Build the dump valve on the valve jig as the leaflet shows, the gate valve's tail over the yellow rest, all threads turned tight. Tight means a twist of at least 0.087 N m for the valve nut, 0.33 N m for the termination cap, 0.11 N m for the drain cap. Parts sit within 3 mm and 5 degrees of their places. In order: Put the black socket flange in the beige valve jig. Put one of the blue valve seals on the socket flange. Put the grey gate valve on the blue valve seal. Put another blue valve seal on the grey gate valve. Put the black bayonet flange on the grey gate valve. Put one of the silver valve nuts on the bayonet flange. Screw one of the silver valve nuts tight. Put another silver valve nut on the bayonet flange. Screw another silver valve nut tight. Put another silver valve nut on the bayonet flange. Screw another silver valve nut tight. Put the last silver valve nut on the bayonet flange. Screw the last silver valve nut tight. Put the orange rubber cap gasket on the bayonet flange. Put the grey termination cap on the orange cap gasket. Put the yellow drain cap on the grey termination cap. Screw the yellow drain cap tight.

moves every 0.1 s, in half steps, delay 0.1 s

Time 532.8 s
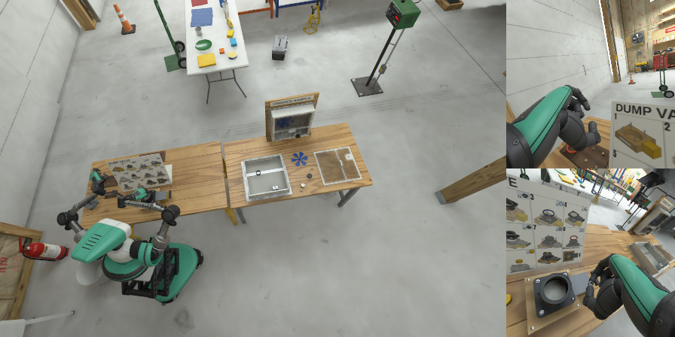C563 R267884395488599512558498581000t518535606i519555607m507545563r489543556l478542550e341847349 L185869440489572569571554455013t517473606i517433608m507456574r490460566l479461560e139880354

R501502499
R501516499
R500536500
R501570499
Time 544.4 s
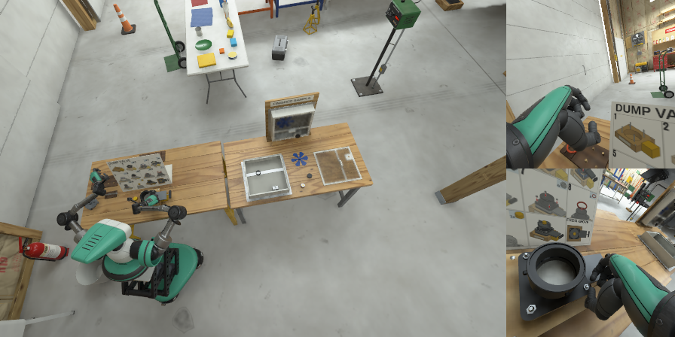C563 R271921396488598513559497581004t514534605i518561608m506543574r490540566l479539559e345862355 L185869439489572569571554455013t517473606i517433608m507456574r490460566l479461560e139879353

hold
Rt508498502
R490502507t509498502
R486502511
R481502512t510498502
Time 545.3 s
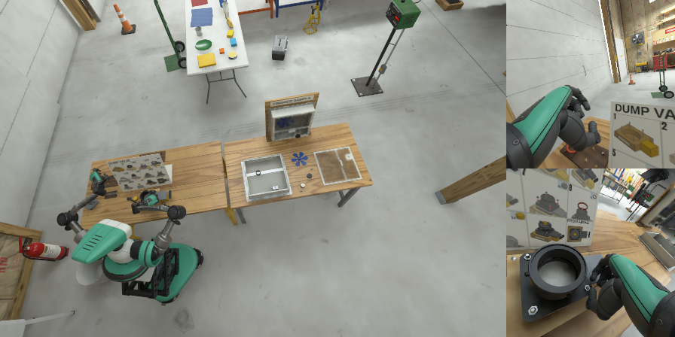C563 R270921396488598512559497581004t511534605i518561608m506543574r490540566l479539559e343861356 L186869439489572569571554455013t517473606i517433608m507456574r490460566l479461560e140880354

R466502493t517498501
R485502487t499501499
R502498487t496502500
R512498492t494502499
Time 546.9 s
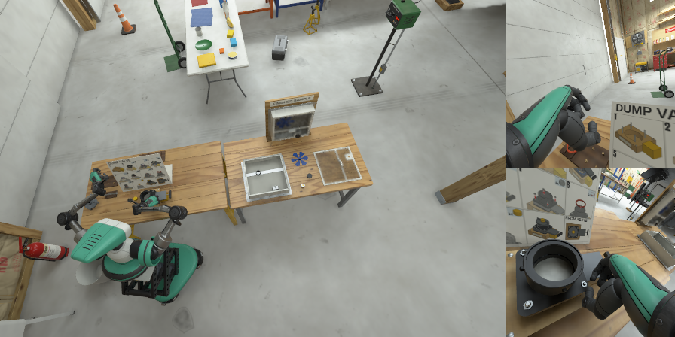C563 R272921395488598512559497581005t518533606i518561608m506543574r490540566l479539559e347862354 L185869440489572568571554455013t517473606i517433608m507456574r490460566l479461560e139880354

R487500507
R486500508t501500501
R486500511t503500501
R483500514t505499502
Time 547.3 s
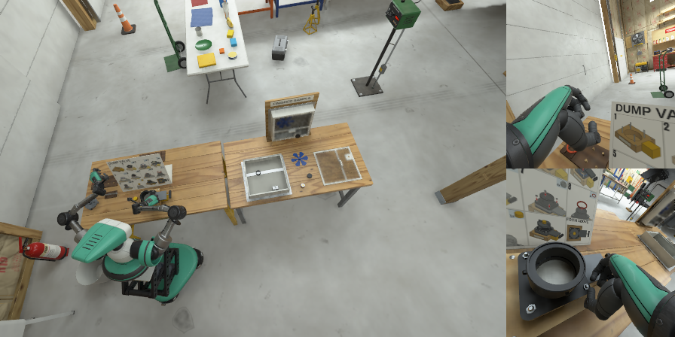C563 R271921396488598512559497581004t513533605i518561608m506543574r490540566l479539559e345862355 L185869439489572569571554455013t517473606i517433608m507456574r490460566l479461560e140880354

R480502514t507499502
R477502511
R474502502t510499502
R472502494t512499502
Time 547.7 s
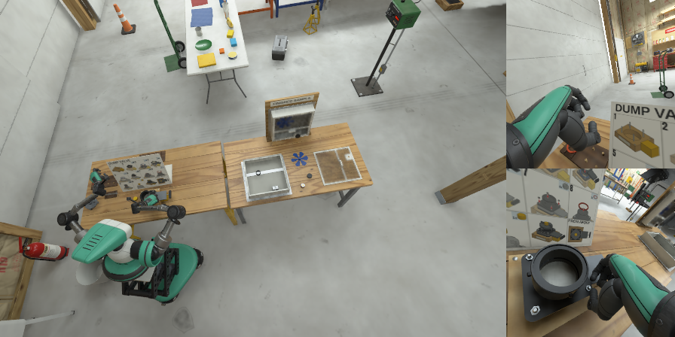C563 R270921396488598512559497581004t508534605i518561608m506543574r490540566l479539559e343862356 L186869439489572569571554455013t517473606i517433608m507456574r490460566l479461560e140880354

R471502489t514499502
R486502486
R503500486t499500500
R512498489t497500499
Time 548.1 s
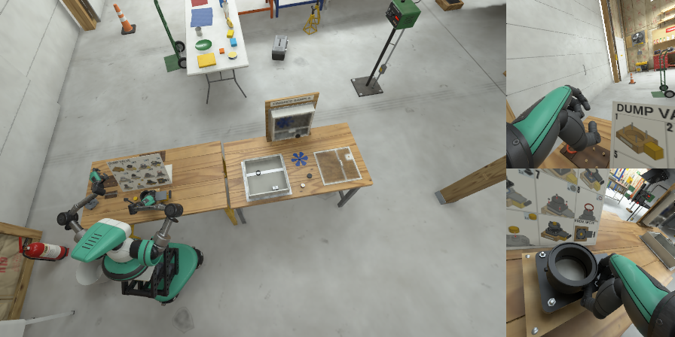C563 R265921395488598513558497581005t521533607i518561608m506543574r490540566l479539559e340861358 L184870440489572568571553455013t517473606i517433608m507456574r490460566l479461560e139880354

R516500490
R516504488
R520504484t499500500
R525502479
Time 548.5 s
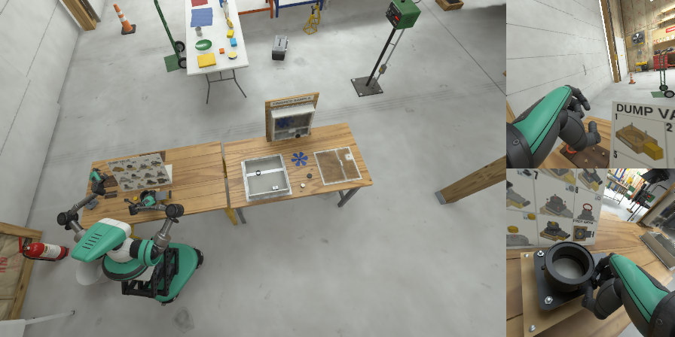C563 R266921394487598513558497581005t518533606i519561608m506543574r490540566l479539559e342861357 L184870440489572568571553455013t517473606i517433608m507456574r490460566l479461560e139880354

R529504478
R526502484i499496498e519498488
R516500502e513496490
R510500516i500499499
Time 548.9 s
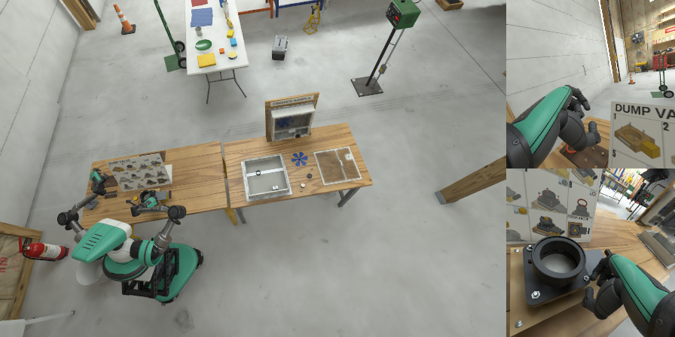C563 R271921391487598513559497581005t518533606i518562608m506543574r490540566l479539559e345862355 L185869439489572569571554455013t517473606i517433608m507456574r490460566l479461560e140880354

R511500520
R508500517
R500500511
R491500508
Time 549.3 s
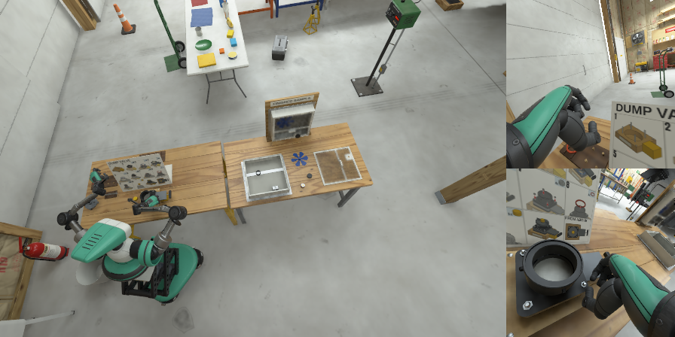C563 R272921395488598512559497581004t518533606i518561607m506543574r490540566l479539559e347862354 L185870440489572568571554454013t517473606i517433608m507456574r490460566l479461560e139880354

R487498507
R486498508
R484500510
R483500511t506500500
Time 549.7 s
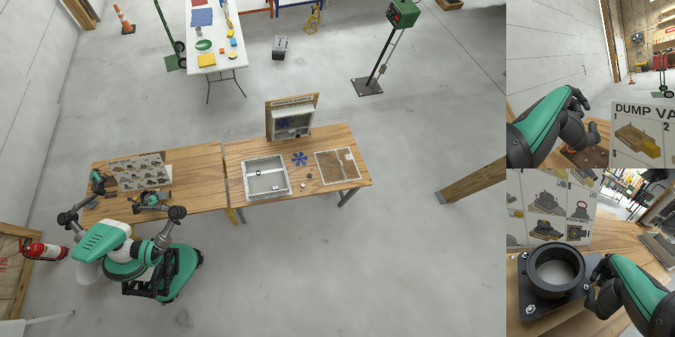C563 R271921396488598512559497581004t513533606i518561607m506543574r490540566l479539559e345862355 L185869439489572569571554455013t517473606i517433608m507456574r490460566l479461560e140880354

R480500514t507500501
R477500511
R474500502t512499501
R472500494t515499502
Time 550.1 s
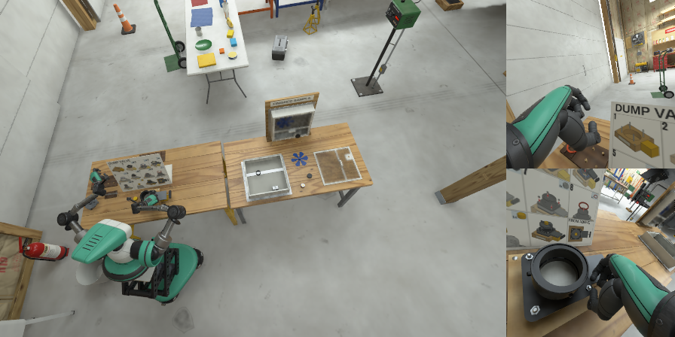C563 R269921396488598512559497581003t508534605i518561607m506543574r490540566l479539559e343862356 L186869439489572569571554455013t517473606i517433608m507456574r490460566l479461560e140880354

R472500491t516499501
R488500487t503500500
R503498486t497500500
R512498489t496500500
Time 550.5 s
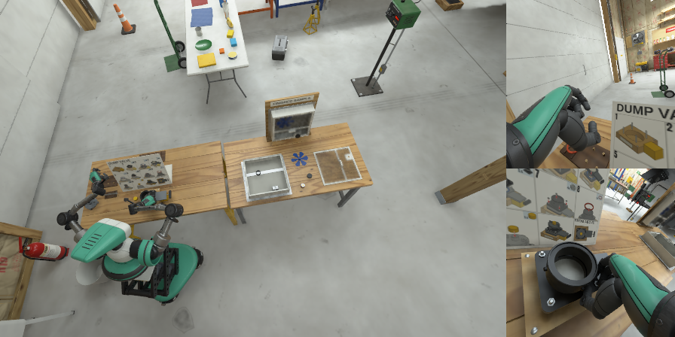C563 R265921395488598513558497581005t522533606i518561608m506543574r490540566l479539559e340862358 L184870440489572568571554455013t517473606i517433608m507456574r490460566l479461560e139880354

R513500490t496500500e509494492
R514502489i500500501
hold
Ri499500501
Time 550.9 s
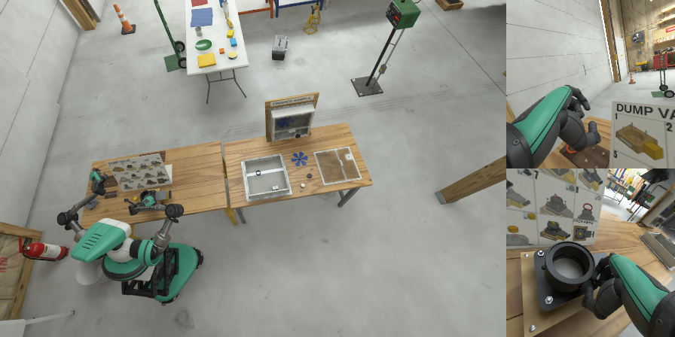C563 R266921394487598513558497581005t518533606i519561607m506543574r490540566l479539559e341861357 L184870440489572568571553455013t517473606i517433608m507456574r490460566l479461560e139880354

hold
hold
R519504485
R524506482
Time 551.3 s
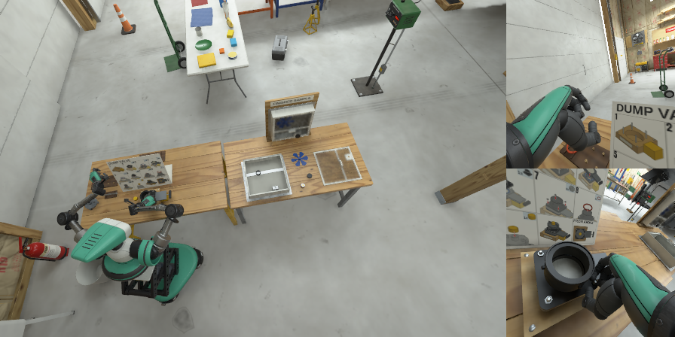C563 R266921394487598513558497582005t518533606i519561608m506543574r490540566l479539559e341861357 L184870440490572568571553455013t517473606i517433608m507456574r490460566l479461560e139880354

R530506480
R533506480
R537506484i498501500
R543506490i497500500
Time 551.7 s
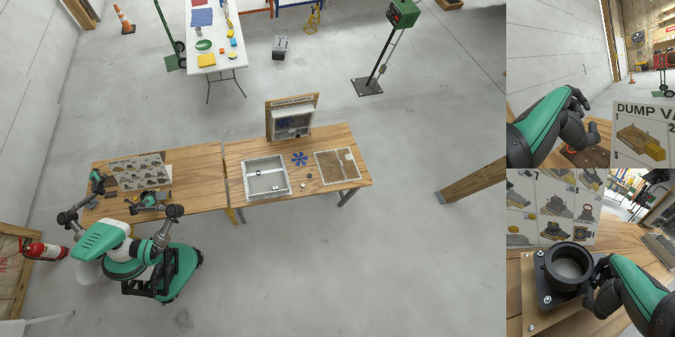C563 R269921393489599512558497581006t518533606i518563608m506543574r490540566l479539559e344861355 L184870440490572568571553454013t517473606i517433608m507456574r490460566l479461560e139880354

R527500505i499499500
R510500516i500499500
R495500518
R490500512
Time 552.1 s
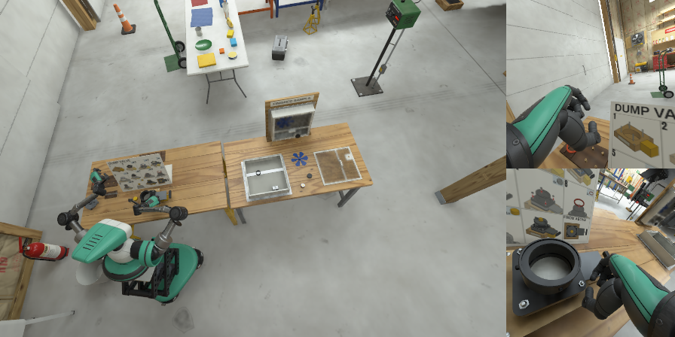C563 R273921394487598513559497581005t518532606i518562608m506543574r490540566l479539559e347862354 L185869439489572569571554455013t517473606i517433608m507456574r490460566l479461560e140880354

R490500507
R489500505
R486500508
R486500511
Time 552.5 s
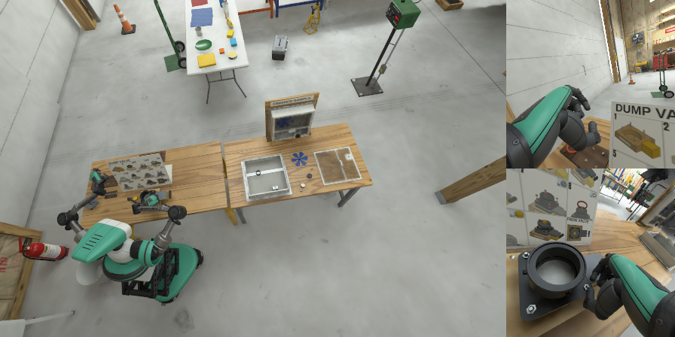C563 R271921396488598513559497581005t515533606i518561608m506543574r490540566l479539559e345862355 L185869439489572569571554455013t517473606i517433608m507456574r490460566l479461560e140880354

R483500511t504500501
R480500511t506500501
R477500505
R475500497t512499502e481488507
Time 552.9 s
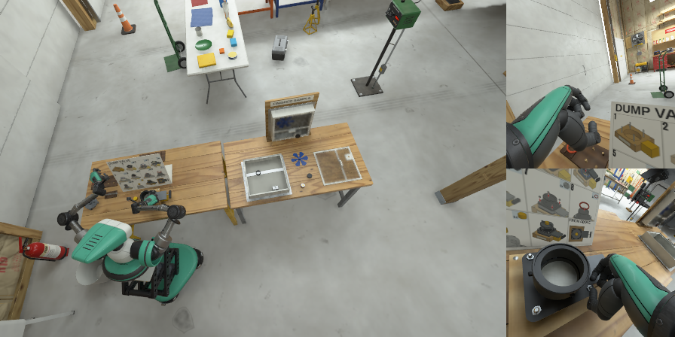C563 R269921397488598512559497581003t509534605i518561608m506543574r490540566l479539559e343862356 L186869439489572569571554455013t517473606i517433608m507456574r490460566l479461560e140880354

R473500489t514499502e480492508
R482502487t507500501e484496507
R498500486t499500500
R509500489t497499500
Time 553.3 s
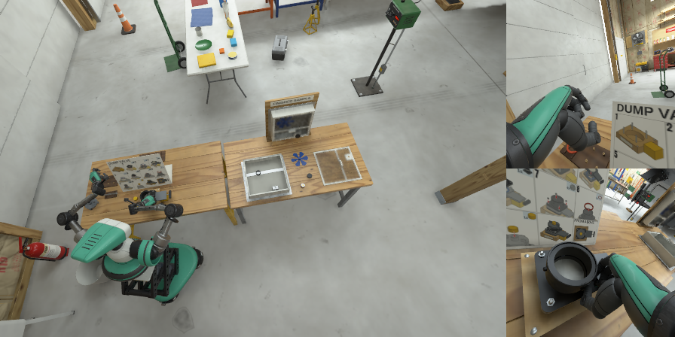C563 R265921394488598513558497581004t521533607i518561608m506543574r490540566l479539559e340861358 L184870440489572568571554455013t517473606i517433608m507456574r490460566l479461560e139880354

R513500490t497499500
R513500490
R513500488t499500500i500499499
R513500488
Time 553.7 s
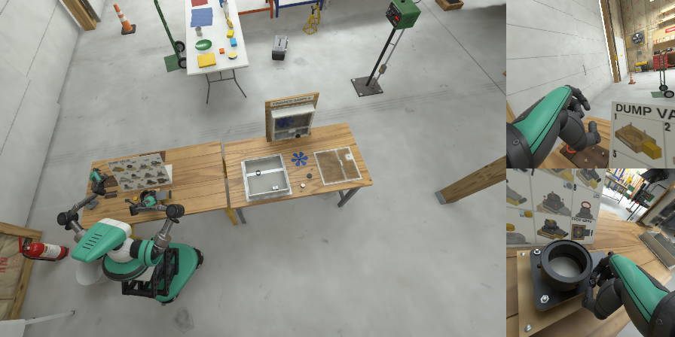C563 R268921393488598513559497581006t518532607i518562608m506543575r490540566l479539559e343861356 L185869440489572568571554455013t517473606i517433608m507456574r490460566l479461560e139880354

R512500489
R513500496
R514500503
R514500512
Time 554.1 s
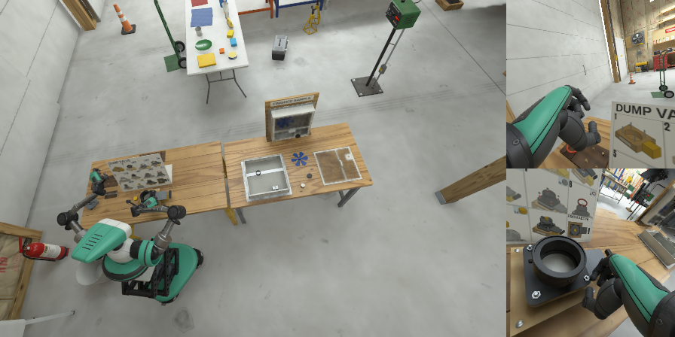C563 R270922391487598513559497581005t518533607i518562608m506543575r490540566l479539559e345862355 L185869440489572569571554455013t517473606i517433608m507456574r490460566l479461560e139880354

R512498516
R510500516
R501500513
R493500510
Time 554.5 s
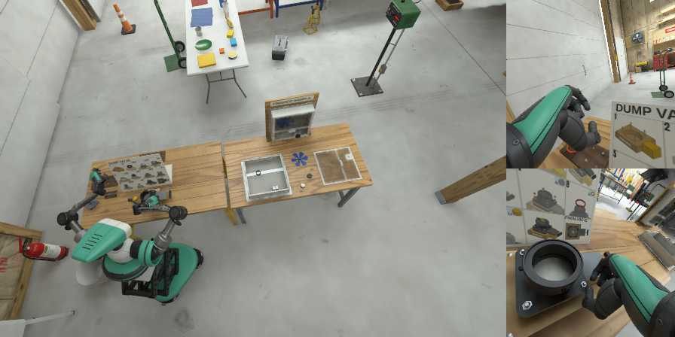C563 R272922395487598513559497581005t518533607i518562608m506543575r490540566l479539559e347862354 L185869440489572569571554455013t517473606i517433608m507456574r490460566l479461560e139880354

R488500508
R487500507
R487500510
R486500511
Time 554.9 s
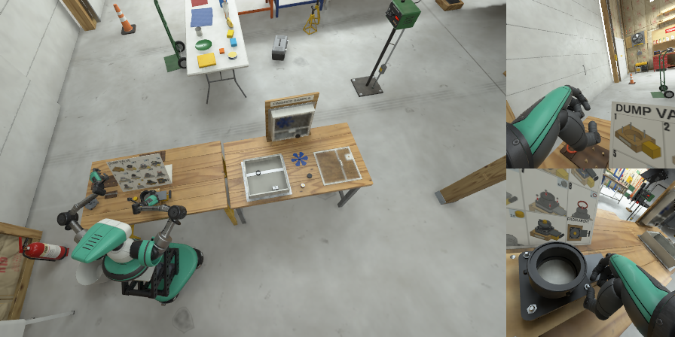C563 R270921396488598512558497581005t514532606i518562608m506543574r490540566l479539559e345863355 L185869439489572569571554455013t517473606i517433608m507456574r490460566l479461560e140880354

R486502514t503501500
R487502510e484494507
R489502500
R489500488
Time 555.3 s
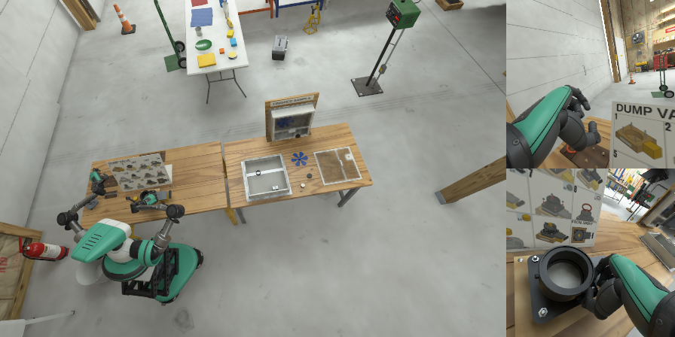C563 R267921398488598513559497581005t518532606i518562608m506543574r490540566l479539559e342862357 L184869440489572569571554455013t517473606i517433608m507456574r490460566l479461560e139880354

R488500481
R491500481
R498500486
R506500489
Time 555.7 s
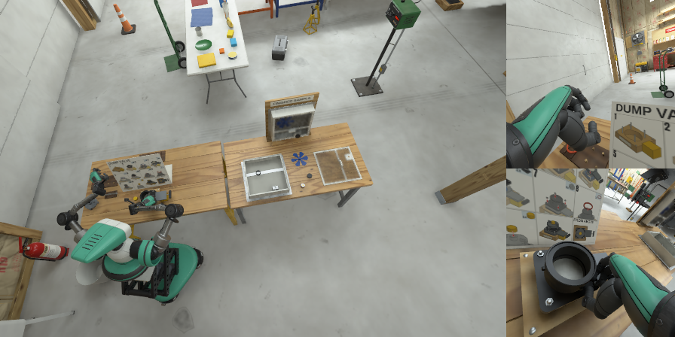C563 R265922394488598513559497581004t518533606i518562608m506543574r490540566l479539559e340861358 L185869440489572569571554455013t517473606i517433608m507456574r490460566l479461560e139880354

R513500490
R516500490
R514500489
R513500488
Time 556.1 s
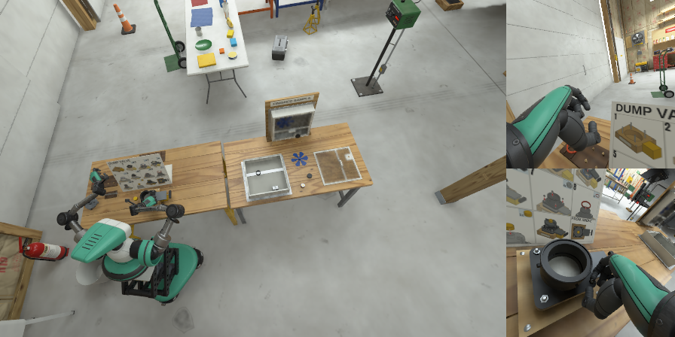C563 R268922393488598512559497581005t518533606i518562608m506543575r490540566l479539559e342862357 L185869440489572568571554455013t517473606i517433608m507456574r490460566l479461560e139880354

R510500490
R510500496
R513500505
R514498512
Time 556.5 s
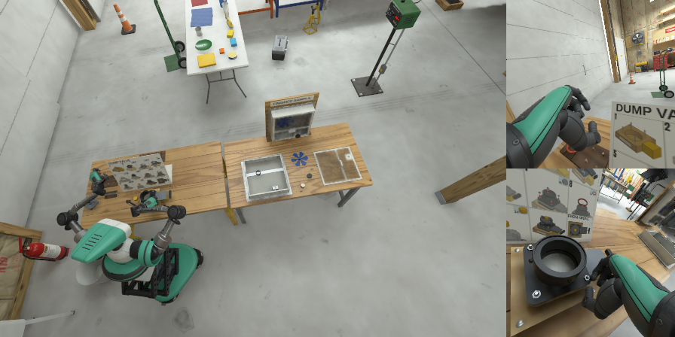C563 R270922392488598513559497581005t518533606i518561608m506543575r490540566l479539559e345862355 L185869440489572569571554455013t517473606i517433608m507456574r490460566l479461560e139880353

R514498514
R511500514
R502500514
R494500511e491494503
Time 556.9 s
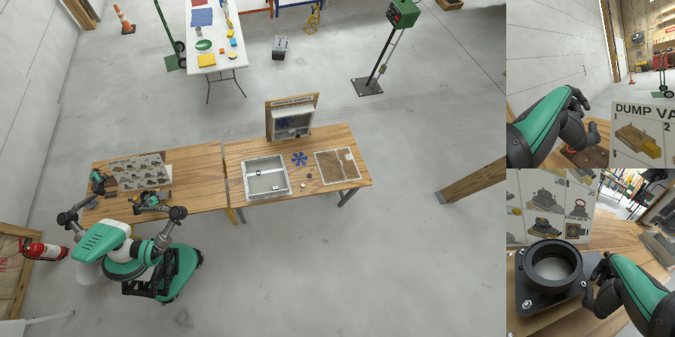C563 R272922394487598512559497581005t518533606i518561608m506543575r490540566l479539559e347863354 L185869440489572569571554455013t517473606i517433608m507456574r490460566l479461560e139880353

R488500508
R486500505
R490500504
hold
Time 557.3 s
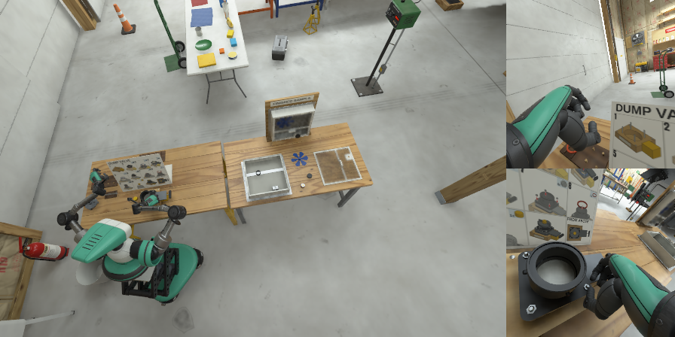C563 R271922396488598513559497581005t515533606i518562608m506543574r490540566l479539559e345862355 L185869439489572569571554455013t517473606i517433608m507456574r490460566l479461560e140880354

hold
hold
hold
R491502508
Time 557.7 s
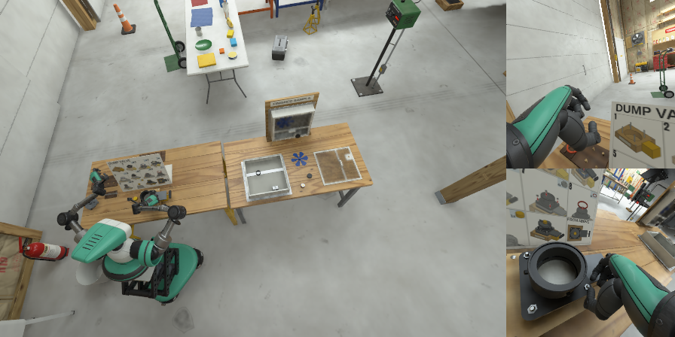C563 R270921396487598513558497581006t516532606i518562608m506543574r490540566l479539559e345862355 L185869439489572569571554455013t517473606i517433608m507456574r490460566l479461560e139880354

R490502512
R488502511
R488504508
R489502500t500502500
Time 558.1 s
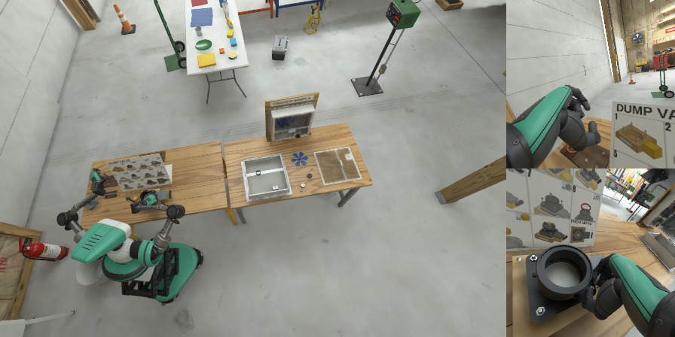C563 R268921397488598513558497581006t518532606i518562608m506543574r490540566l479539559e343862356 L184869439489572569571554455013t517473606i517433608m507456574r490460566l479461560e139880354

R488502487
R488500481
R489500483
R498500486
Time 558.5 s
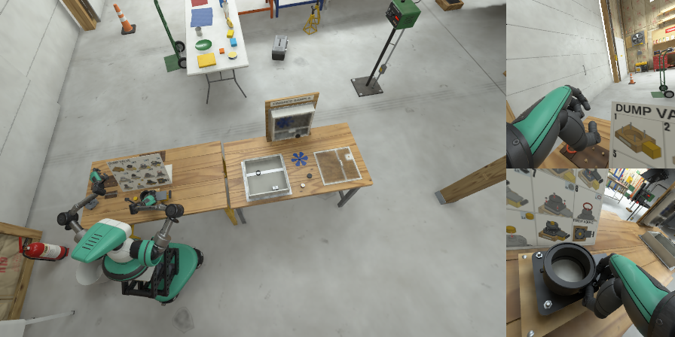C563 R266922395488598513559497581003t518534606i518562608m506543574r490540566l479539559e341862358 L185869440489572569571554455013t517473606i517433608m507456574r490460566l479461560e139880354

R506500489t500498500
R513502490
R516502490t500499500
R517502489
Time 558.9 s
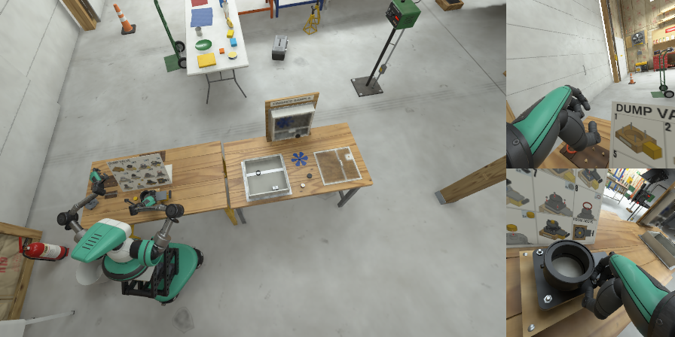C563 R266921394487598513558497581005t518533606i518562608m506543575r490540566l479539559e341862357 L184870440489572568571554455013t517473606i517433608m507456574r490460566l479461560e139880354

R516502485
R514500486
R512500492
R511500503
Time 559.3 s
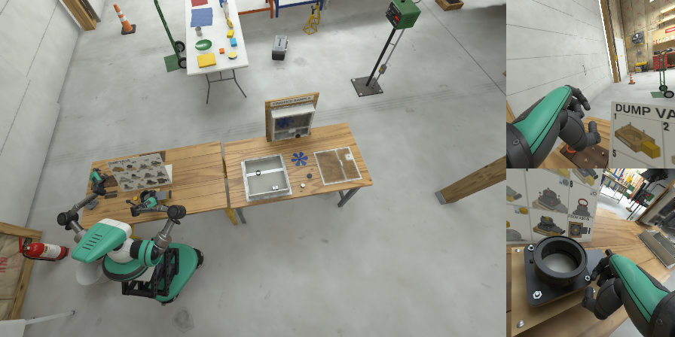C563 R270922391487598513559497581005t518533606i518562608m506543575r490540566l479539559e344862356 L185869439489572569571554455013t517473606i517433608m507456574r490460566l479461560e140880354

R514500512e513496490
R514500517
R511500517
R503500511
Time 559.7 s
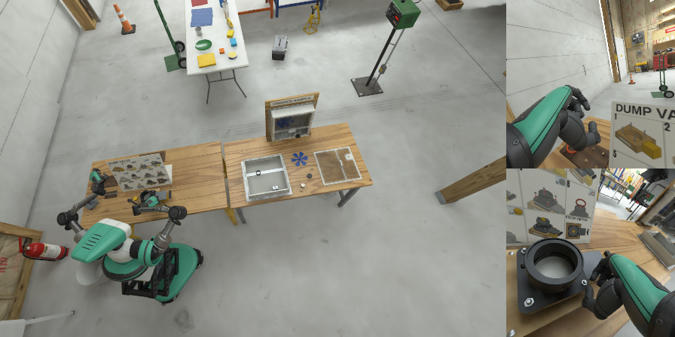C563 R272922394487598513559497581005t518533606i518561608m506543574r490540566l479539559e346862354 L185869440489572569571554455013t517473606i517433608m507456574r490460566l479461560e139880354

R493500510
R488500508
R487500507
R487500510
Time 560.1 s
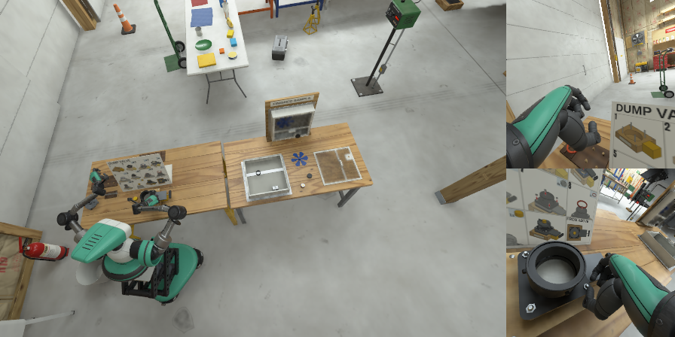C563 R271922395488598512558497581005t515533606i518561608m506543574r490540566l479539559e345862355 L185869439489572569571554455013t517473606i517433608m507456574r490460566l479461560e139880354

R487502512
R488502514
R488504511
R487502501
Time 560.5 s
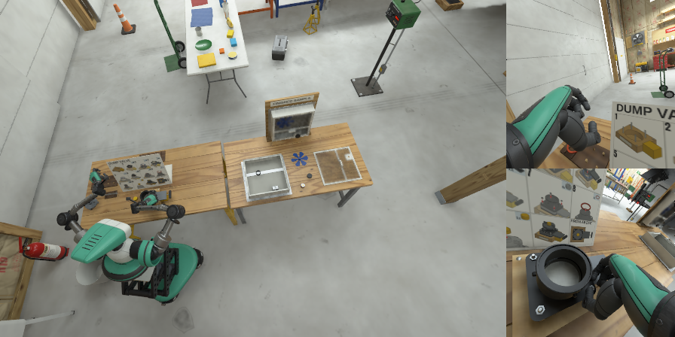C563 R268921397487598513558497581005t518532606i518561608m506543574r490540566l479539559e342862357 L184869439489572569571554455013t517473606i517433608m507456574r490460566l479461560e139880354

R488502490
R488502484
R491500481
R496500484
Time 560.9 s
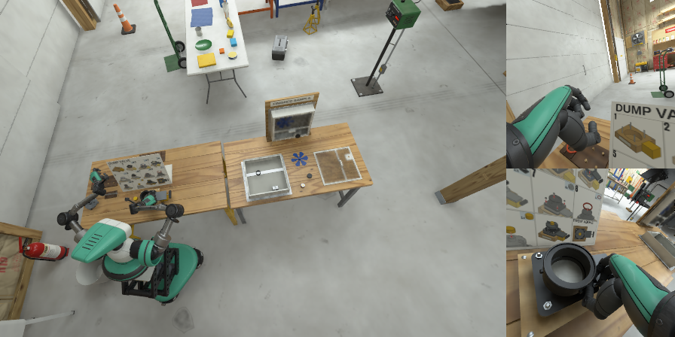C563 R266922395488598513559497581004t518534606i518562608m506543574r490540566l479539559e341862358 L185869440489572569571554455013t517473606i517433608m507456574r490460566l479461560e139880354

R504500490
R512502492
R514502489
hold
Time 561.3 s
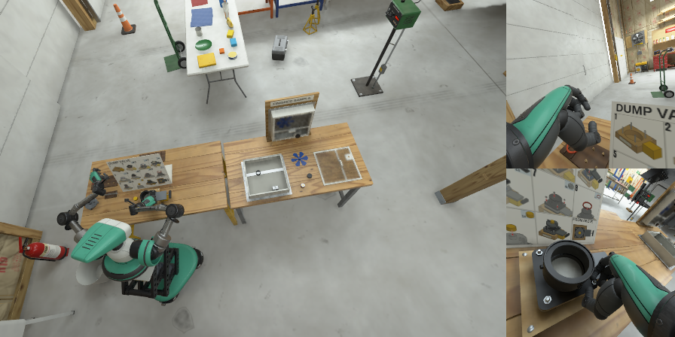C563 R267921394487598513558497581006t518533606i518563608m506543575r490540566l479539559e342862357 L184869440489572568571554455013t517473606i517433608m507456574r490460566l479461560e139880354

R507502493
hold
hold
hold
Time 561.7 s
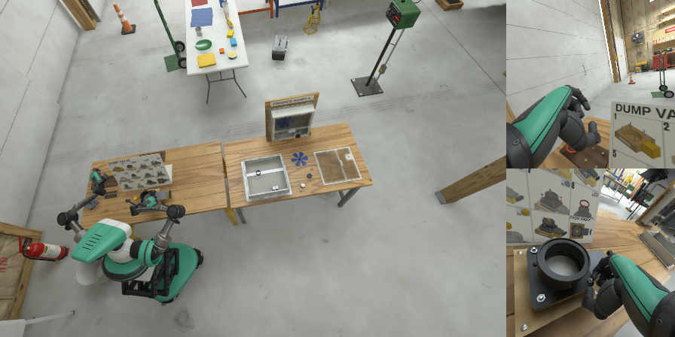C563 R268922393488598513559497581006t518533606i518563608m506543575r490540566l479539559e343862357 L185869439489572569571554455013t517473606i517433608m507456574r490460566l479461560e139880354

hold
R500500497
R503500494e506494494
R507500493e509492492
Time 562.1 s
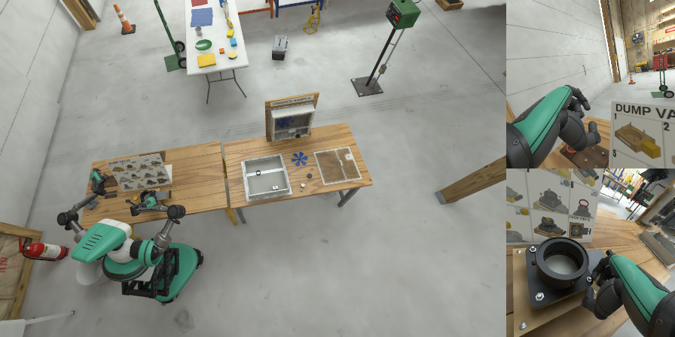C563 R269922392488598513559497581005t518533606i518562608m506543575r490540566l479539559e343862356 L185869439489572569571554455013t517473606i517433608m507456574r490460566l479461560e139880354

R510500496
R511500503
R514500512
R514500517
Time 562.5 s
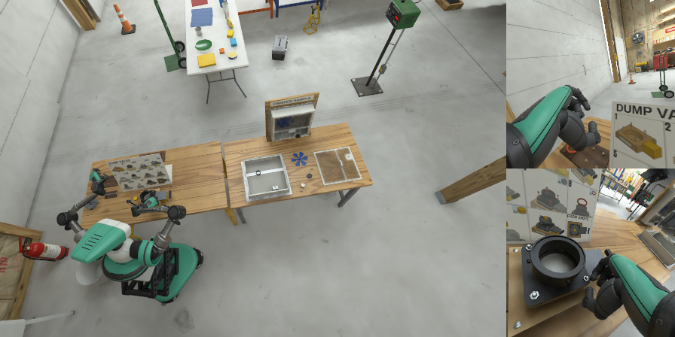C563 R271922392487598513559497581005t518533606i518561608m506543574r490540566l479539559e345861355 L184869440489572569571554455013t517473606i517433608m507456574r490460566l479461560e139880353

R511500517
R501498513
R493500510
R488500508
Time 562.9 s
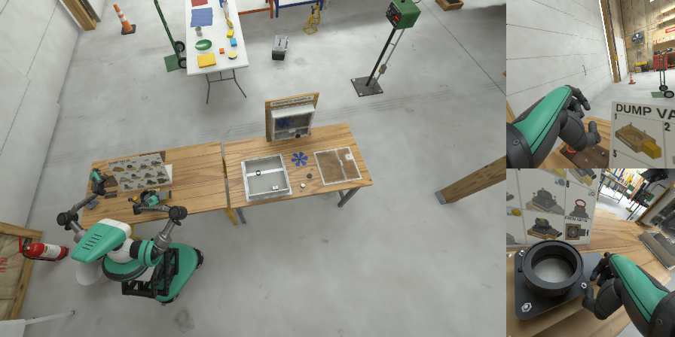C563 R272922395487598513559497581005t518533606i518561608m506543574r490540566l479539559e347862354 L185869439489572569571554455013t517473606i517433608m507456574r490460566l479461560e139880354

R487500507
hold
hold
R498502504
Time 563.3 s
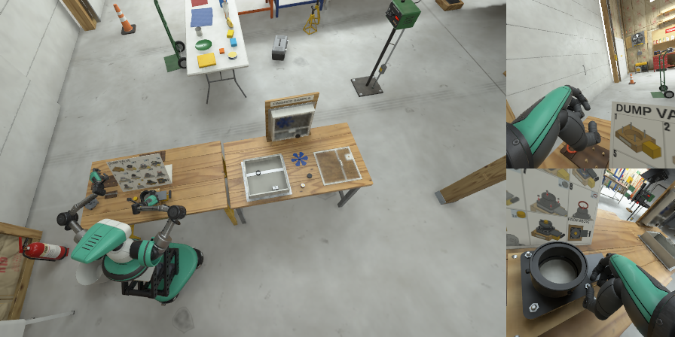C563 R270921396487598513558497581005t517532606i518561608m506543574r490540566l479539559e345862355 L185869439489572569571554455013t517473606i517433608m507456574r490460566l479461560e139880353

hold
hold
hold
R500502508t500501500
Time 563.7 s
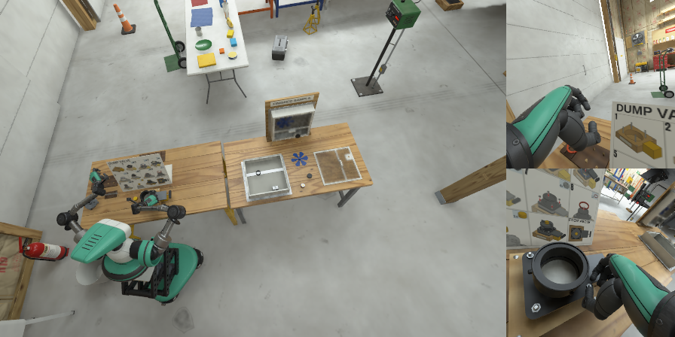C563 R270921396488598513558497581006t518532606i518561608m506543574r490540566l479539559e344862356 L184869439489572569571554455013t517473606i517433608m507456574r490460566l479461560e139880353

R495502513
R491502514
R488504511
R487504501
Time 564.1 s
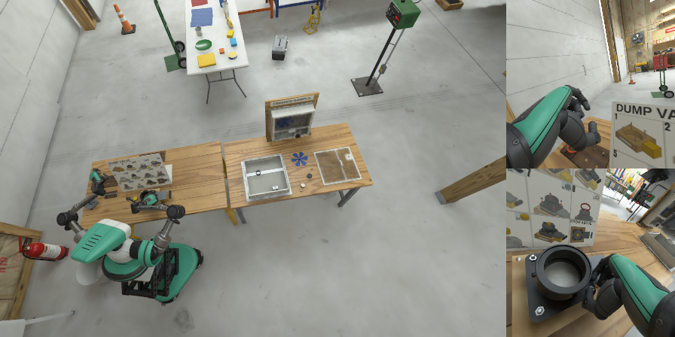C563 R268921397488598513559497581006t518532607i518561608m506543574r490540566l479539559e343862356 L185869439489572569571554455013t517473606i517433608m507456574r490460566l479461560e139880353

R488502487
R486500480
R489500480
R498502486
